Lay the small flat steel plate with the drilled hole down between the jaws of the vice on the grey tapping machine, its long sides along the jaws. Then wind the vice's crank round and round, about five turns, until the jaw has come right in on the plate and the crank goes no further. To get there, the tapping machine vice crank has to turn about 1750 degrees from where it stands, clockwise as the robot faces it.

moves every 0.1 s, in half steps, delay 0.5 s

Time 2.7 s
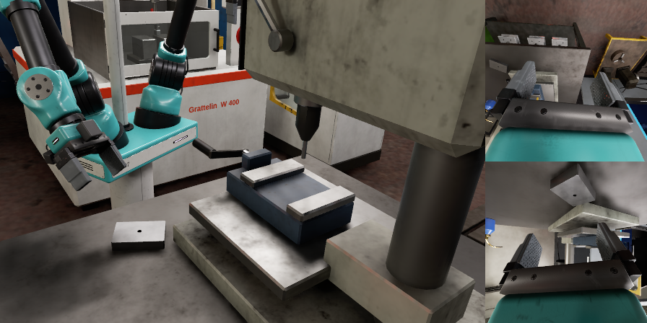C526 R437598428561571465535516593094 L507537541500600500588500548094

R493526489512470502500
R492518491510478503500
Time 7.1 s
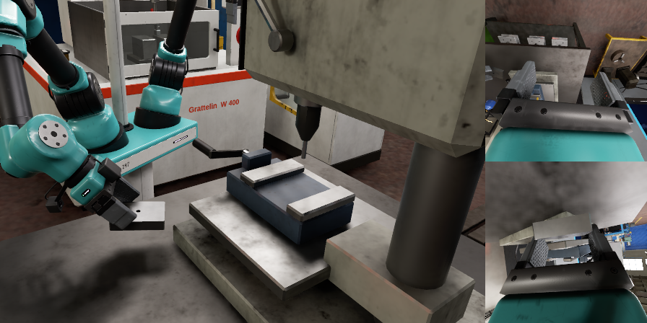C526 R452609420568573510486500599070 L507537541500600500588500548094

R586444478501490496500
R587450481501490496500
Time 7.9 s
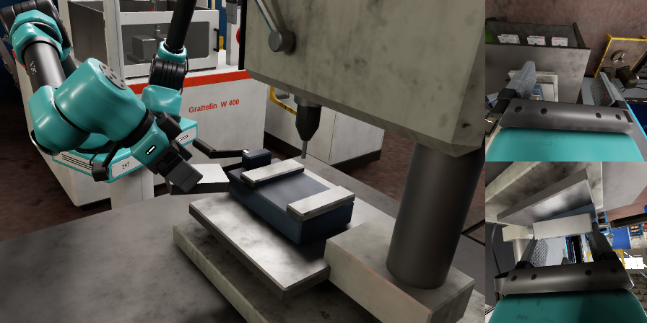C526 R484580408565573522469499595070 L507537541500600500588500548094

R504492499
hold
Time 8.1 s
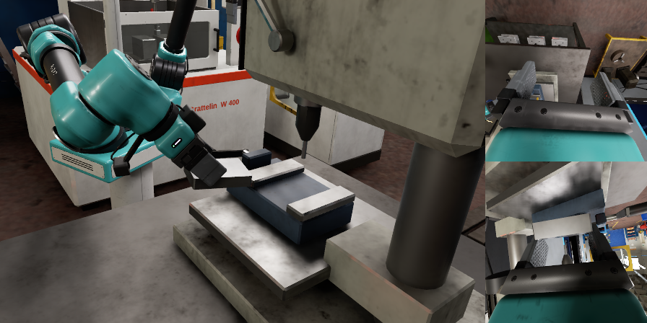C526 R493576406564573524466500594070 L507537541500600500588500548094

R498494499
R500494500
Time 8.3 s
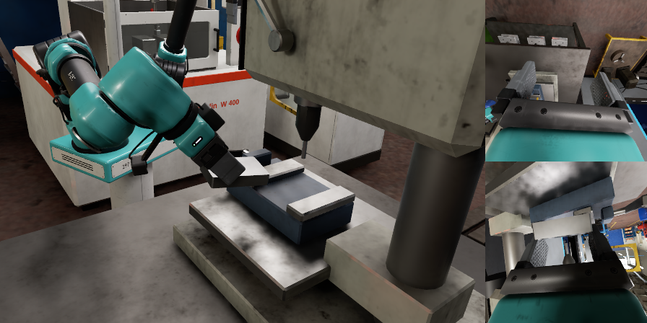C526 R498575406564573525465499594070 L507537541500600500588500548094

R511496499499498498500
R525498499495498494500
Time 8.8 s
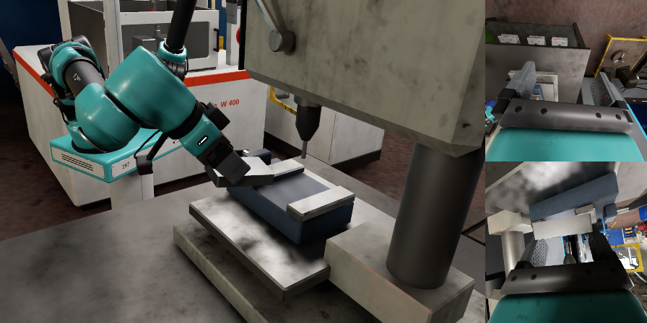C526 R500575406564573524465500594070 L507537541500600500588500548094

R527512502
R511516499
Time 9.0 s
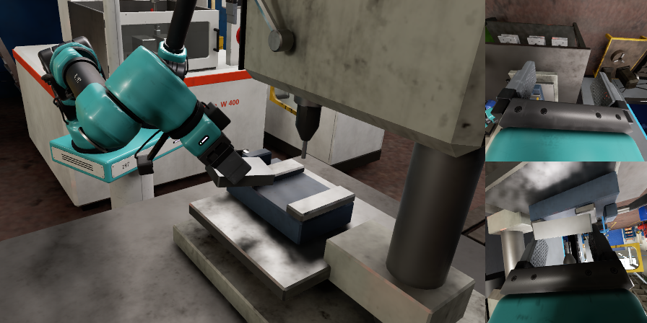C526 R500575406564573524465500594070 L507537541500600500588500548094

R504518499502500499500
R502516501504500499500
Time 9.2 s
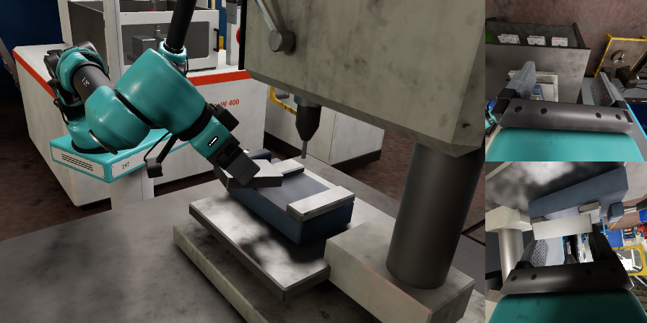C526 R505576406566572522464504593070 L507537541500600500588500548094

R502518501
R502516501502500499500
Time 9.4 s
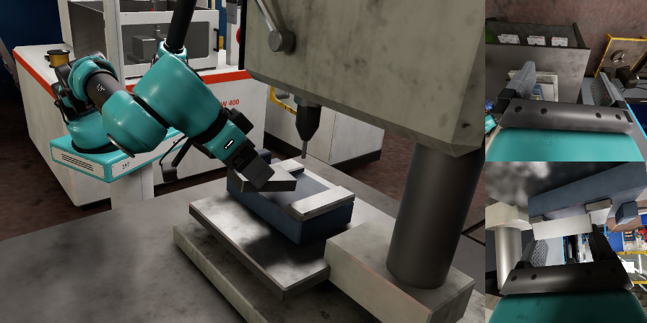C526 R510577406566572520464507593070 L507537541500600500588500548094

R502520501502500501500
hold
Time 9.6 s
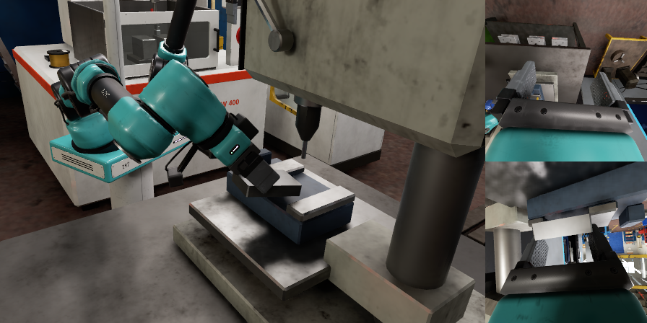C526 R512580406566572520464507593070 L507537541500600500588500548094

hold
R500500500
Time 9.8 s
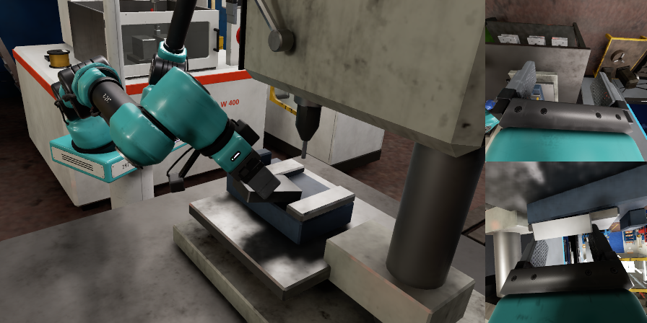C526 R512582406566572521464506593070 L507537541500600500588500548094

hold
hold
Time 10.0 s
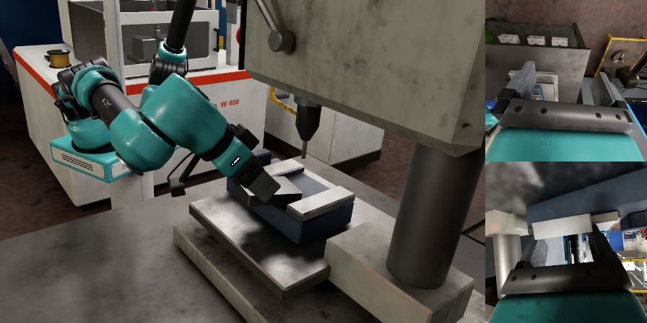C526 R512584406567571522464505593070 L507537541500600500588500548094

R502498501500500500500
R504498501
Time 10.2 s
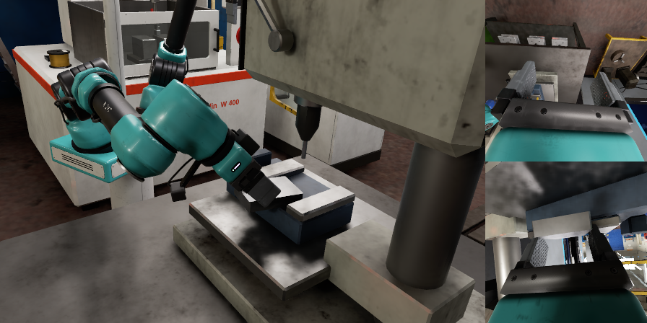C526 R513586406567571523464504593070 L507537541500600500588500548094

R506498502500498500500
R504502501499500502510
hold
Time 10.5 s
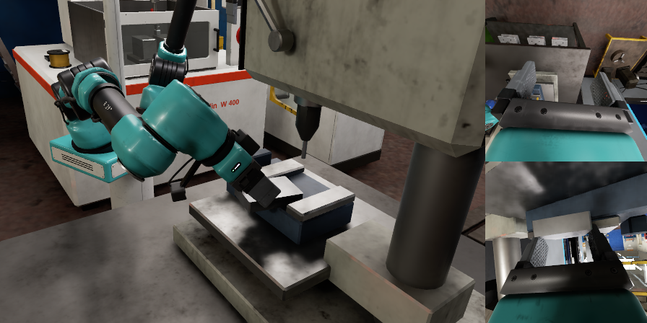C526 R513586406567571523464504593070 L507537541500600500588500548094

R502502499498500499500
hold
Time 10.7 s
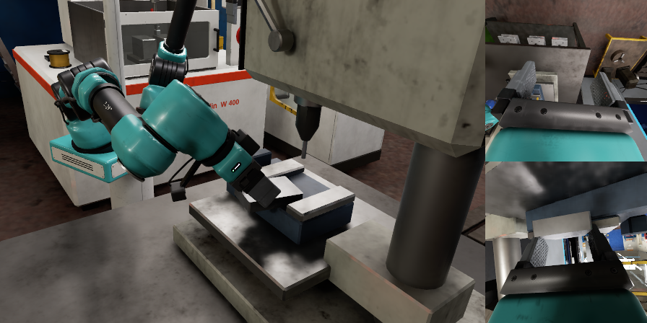C526 R513586406566571523464503593070 L507537541500600500588500548094

R501502498
R495502496502500494500
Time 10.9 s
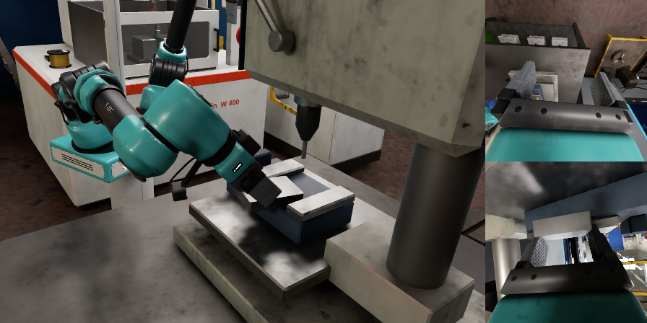C526 R513586407566571524464503593070 L507537541500600500588500548094

R487502494504500489500
R474502488506500479500
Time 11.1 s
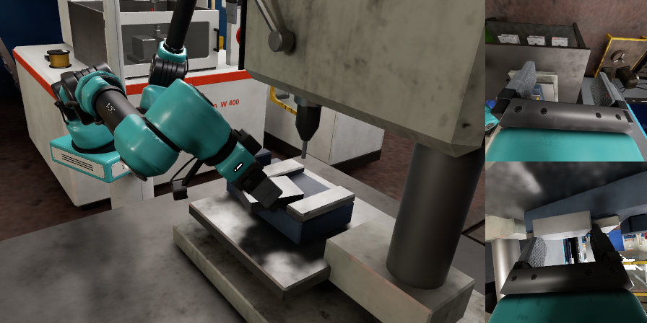C526 R513586407565572523464502593079 L507537541500600500588500548094

R465498485509500471500
R457500483511500470500
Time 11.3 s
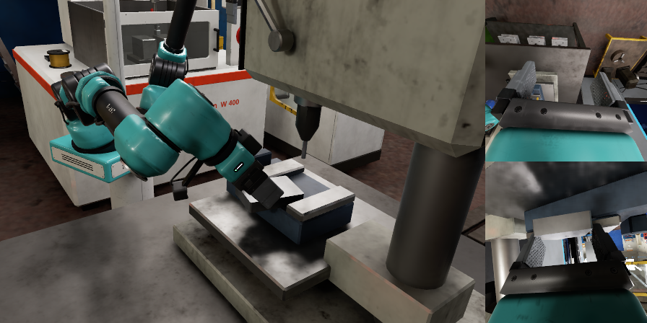C526 R513586407566572523464503593080 L507537541500600500588500548094

R459498483511500470500
R469500486507500477500
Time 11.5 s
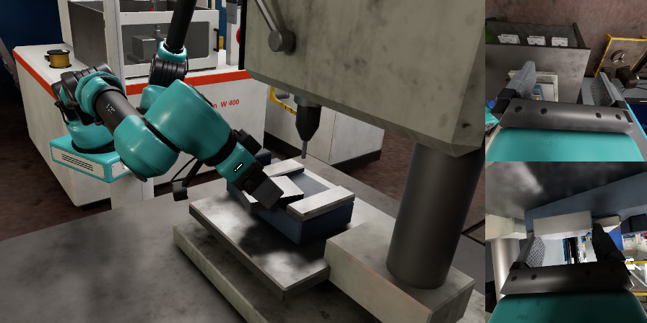C526 R513586407567571524464503593080 L507537541500600500588500548094

R480498492505500485500
R490500497502500492500
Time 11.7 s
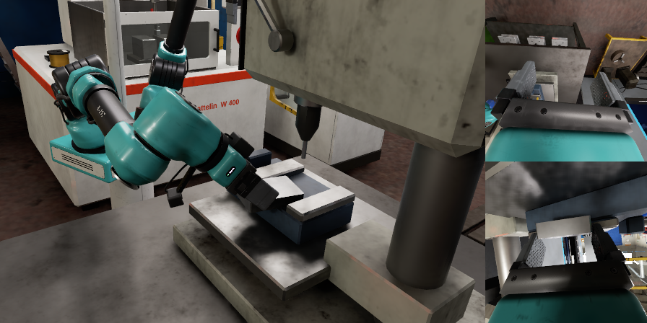C526 R510586406571565526464503593080 L507537541500600500588500548094

hold
hold
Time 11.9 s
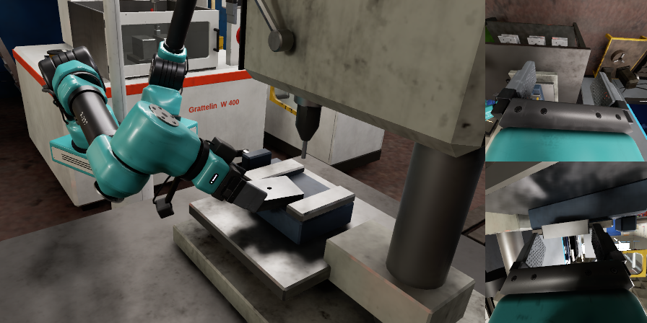C526 R506586404578556528464503593080 L507537541500600500588500548094

R501500498500500500460
R500500500500500500460
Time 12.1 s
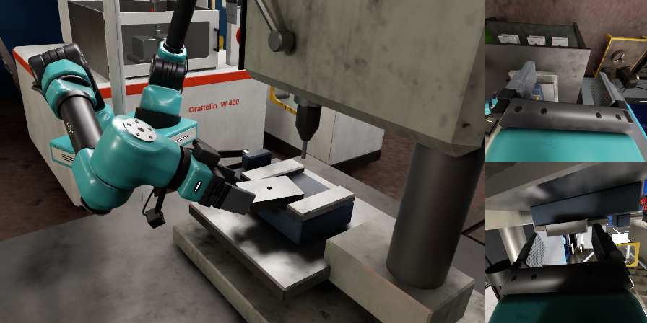C526 R502586402583547530464504593080 L507537541500600500588500548094

R500500500500500500460
R500498500500500500464
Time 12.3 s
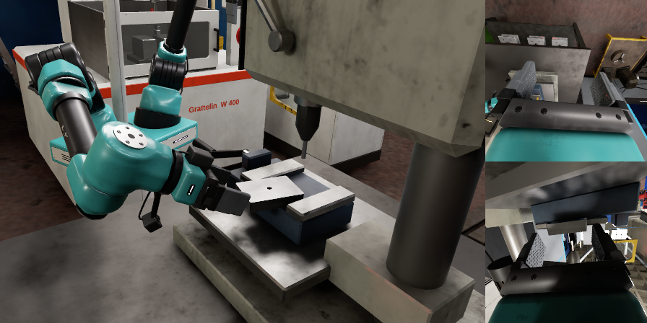C526 R501586402584544530464504593080 L507537541500600500588500548094

hold
hold
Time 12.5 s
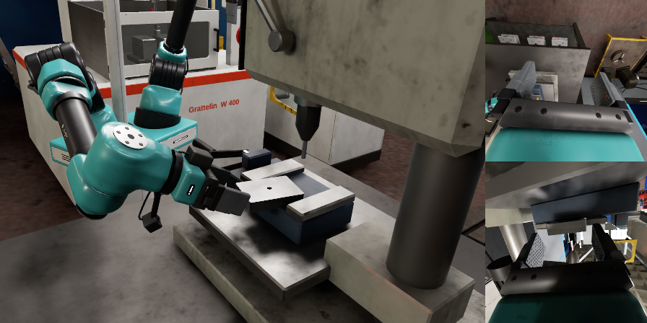C526 R501586402585544530464504593080 L507537541500600500588500548094

hold
hold
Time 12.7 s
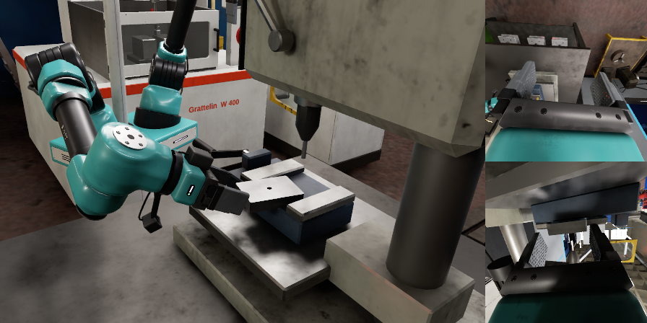C526 R501586402585544530464504593068 L507537541500600500588500548094

R502500501
R511500505500498500500
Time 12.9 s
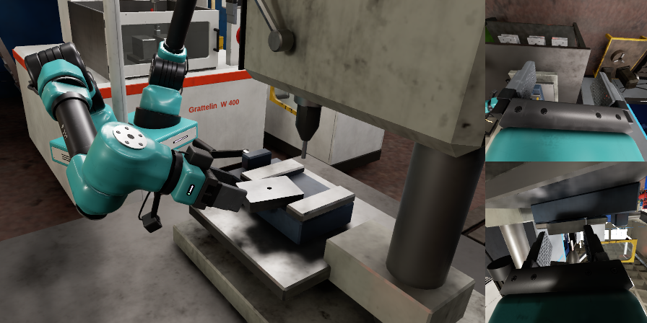C526 R501586402585544530464504593050 L507537541500600500588500548094

R522502511500496500500
R531502514500494500500
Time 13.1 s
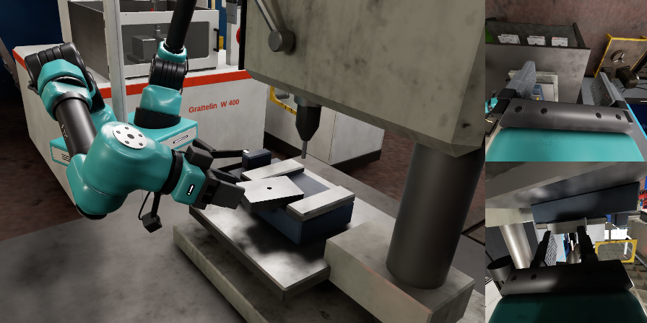C526 R501586402585544530464504593037 L507537541500600500588500548094

R535502515500494500500
R537502516500494500500
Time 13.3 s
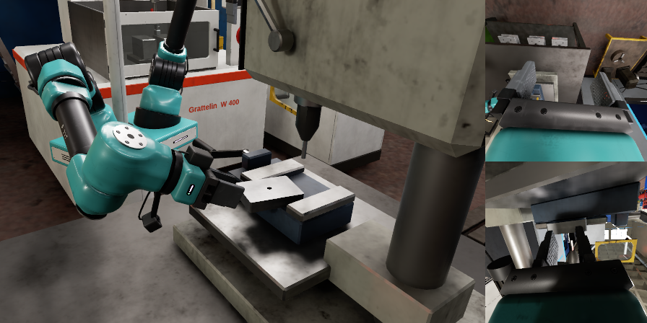C526 R501586402585544530464504593032 L507537541500600500588500548094

R542502519500492500500
R542504519500492500500
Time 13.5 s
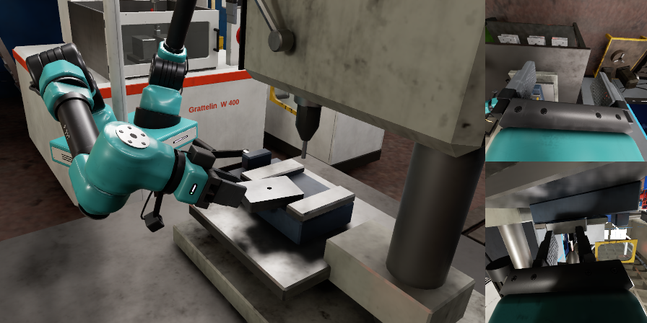C526 R502586402584544531463504593032 L507537541500600500588500548094

R544504522500494500500 L500500500
R537504517502494501500
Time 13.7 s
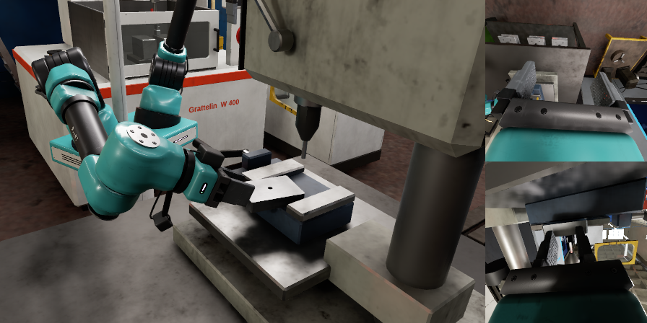C526 R505586404584544533461504592032 L507537541500600500588500548094

R533504514
R520506508500498500500
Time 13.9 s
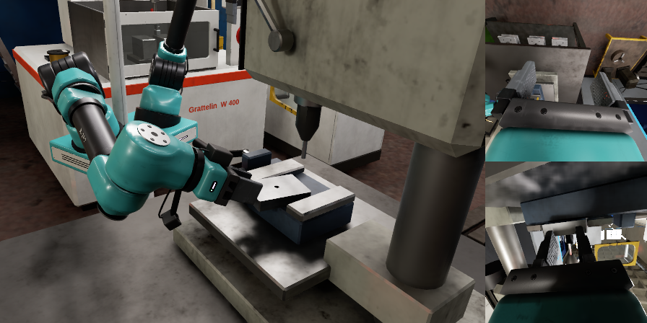C526 R509585405583544535459504591032 L507537541500600500588500548094

hold
hold
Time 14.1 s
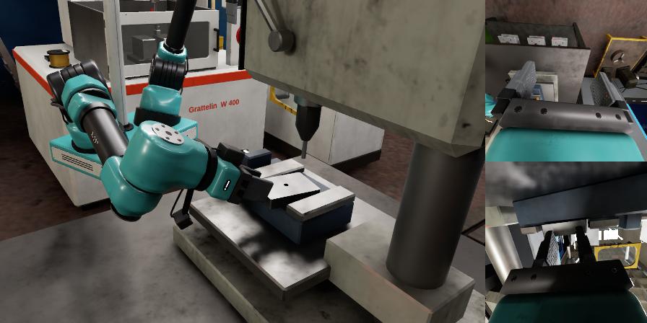C526 R512586407582544537457505590032 L507537541500600500588500548094

R502504499500500500500
hold
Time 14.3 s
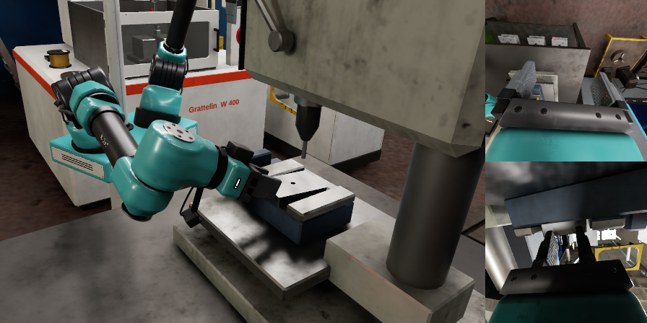C526 R517586409581544539455504589033 L507537541500600500588500548094

hold
R491498495500502500500 L502500501
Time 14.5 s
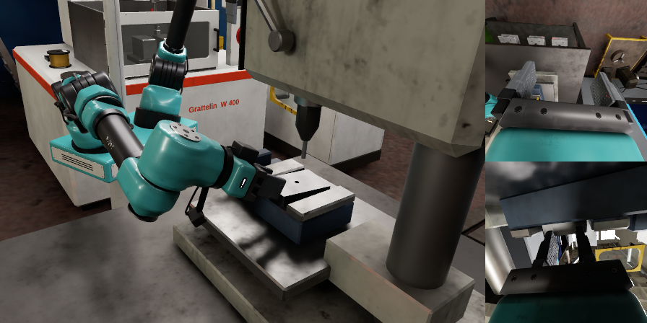C526 R518585409580544539454504589032 L507537541500600500588500548094

R478492491500506500500
R460480486500510500500
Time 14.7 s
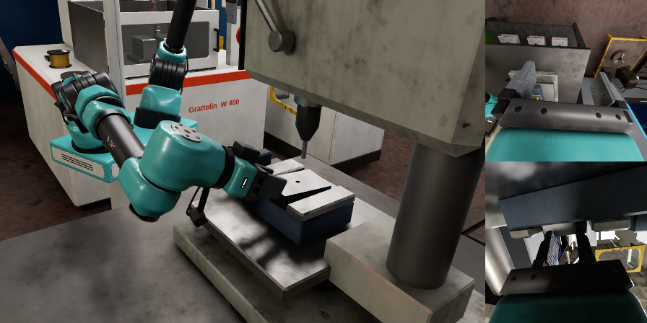C526 R518585410580544540454504589032 L507537541500600500588500548094

R453474483499514502500
R457476495501520509500
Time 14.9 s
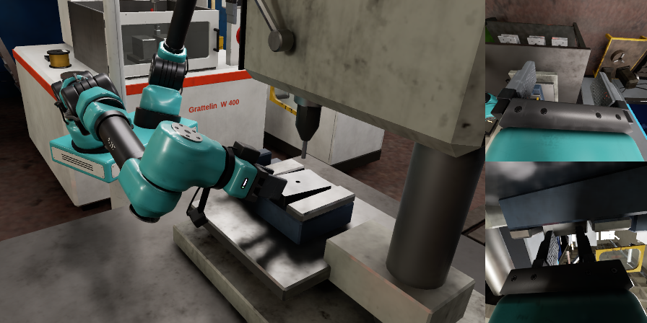C526 R518586409580544540454504589032 L507537541500600500588500548094

R467478513502526513500
R473482527502530515500
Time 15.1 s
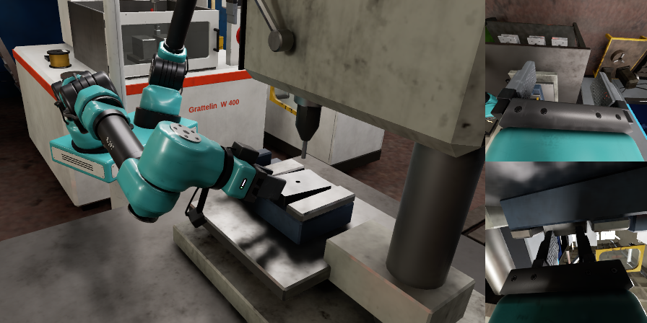C526 R517585409581544539455504589032 L507537541500600500588500548094

R475484534504532516500
R474482542504534516500
